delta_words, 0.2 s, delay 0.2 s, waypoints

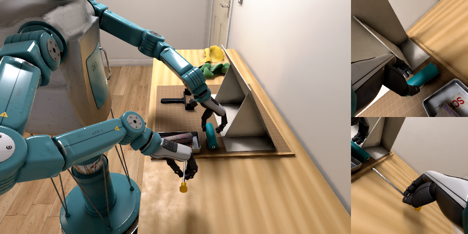R 25 536 456, 21 98 -2, 97 -21 -10, 2, tips 15 38 124, 21 54 126, 4 56 126. L 143 585 720, -12 99 -8, -99 -13 -4, 39, tips 15 -20 125, 21 -74 126, 4 -74 126. Camera 638, 0 59 81, 100 0 0

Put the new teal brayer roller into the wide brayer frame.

R up 1 tipaway 0 close 1t501512496i499493497m500497498 L down 14 tipaway 0 close 22t500495500i500508500m500508500
